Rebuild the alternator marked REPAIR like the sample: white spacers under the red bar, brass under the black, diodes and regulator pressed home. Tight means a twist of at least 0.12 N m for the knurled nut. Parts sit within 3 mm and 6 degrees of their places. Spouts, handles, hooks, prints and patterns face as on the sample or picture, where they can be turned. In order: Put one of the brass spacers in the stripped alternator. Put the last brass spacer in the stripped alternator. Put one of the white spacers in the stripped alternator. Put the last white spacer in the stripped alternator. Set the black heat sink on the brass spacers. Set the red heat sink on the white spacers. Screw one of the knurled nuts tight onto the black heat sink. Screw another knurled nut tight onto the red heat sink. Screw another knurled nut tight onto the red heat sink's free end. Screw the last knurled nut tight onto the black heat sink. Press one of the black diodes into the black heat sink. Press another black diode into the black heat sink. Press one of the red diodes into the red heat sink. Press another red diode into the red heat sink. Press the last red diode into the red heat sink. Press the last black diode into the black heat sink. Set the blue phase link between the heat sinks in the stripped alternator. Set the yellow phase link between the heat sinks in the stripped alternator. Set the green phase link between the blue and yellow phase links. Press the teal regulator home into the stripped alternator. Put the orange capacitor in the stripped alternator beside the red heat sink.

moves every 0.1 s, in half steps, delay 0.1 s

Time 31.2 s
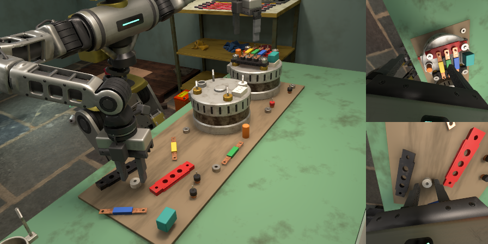C531 R460618385500600500597500477037e392543398 L547578517500600500540500408110e539534588

R500512500
hold
hold
R500500500500500500482
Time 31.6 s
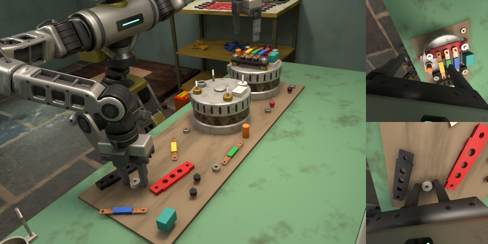C531 R460620385500600500597500476037e392544398 L547578517500600500540500408110e539534588

hold
hold
hold
R500500500500500500493
R500500500500500500504
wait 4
R503484505
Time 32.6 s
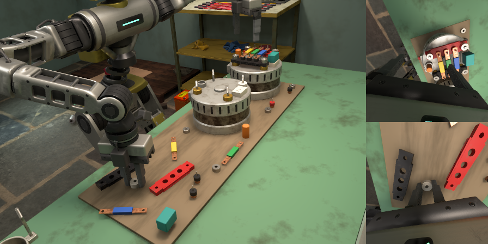C531 R460620385500600500597500476025e392544398 L547578517500600500540500408110e539534588

R510468513
R525458536
R539456560e531470500
R548454573
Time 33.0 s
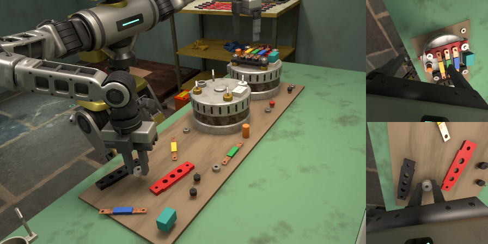C531 R465612393500600500597500476025e395540398 L547578517500600500540500408110e539534588

R552454579
R555454581
R554454583
R552456582
